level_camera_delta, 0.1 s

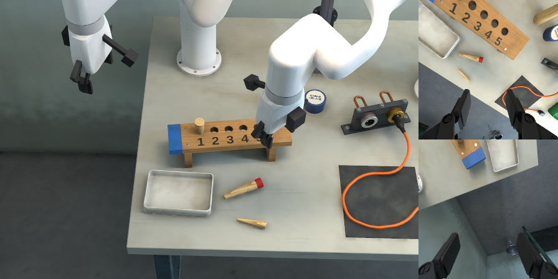R -256 1136 1049, 0 100 0, -37 0 -93, 89. L 144 1205 939, 0 100 8, 78 -5 62, 59. Camera 1436, 0 80 61, 100 1 0

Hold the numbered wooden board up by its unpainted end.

L506510504515492493477
